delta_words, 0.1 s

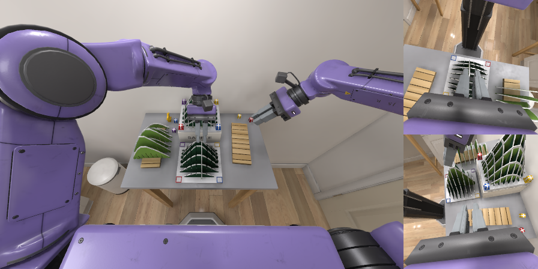R 203 371 334, -64 77 0, 0 0 100, 13. L -1 411 276, -1 83 -56, -100 -1 0, 13. Base. Head 0 54. Camera 1502, 0 81 58, 100 0 0

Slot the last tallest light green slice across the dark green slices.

R near 1 L left 20 up 37 away 1 ccw 8 B500500500 E501499
